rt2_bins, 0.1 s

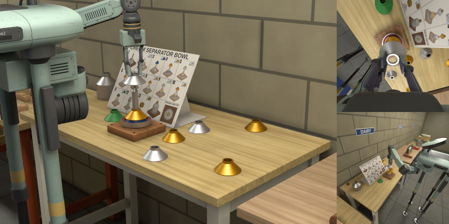R 587 160 240, 0 0 -100, 94 -34 0, 31. Base. Camera -404 -1318 645, 58 75 -31, 79 -62 -3

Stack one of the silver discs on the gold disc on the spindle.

0 128 128 117 128 128 128 213 128 128 128
